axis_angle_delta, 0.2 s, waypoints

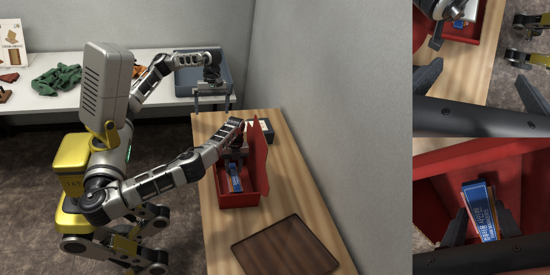R 506 65 63, 1 -21 -98, 100 4 0, 42. L 422 205 267, 0 -34 -94, -100 -1 0, 110. Base. Camera 328 -752 993, 6 74 -67, 100 -7 1

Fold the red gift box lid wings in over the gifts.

right position: 0.0 -1.0 2.3
left position: 2.2 0.2 -0.6; gripper: 10.7
base: 0.0 -0.1 0.0
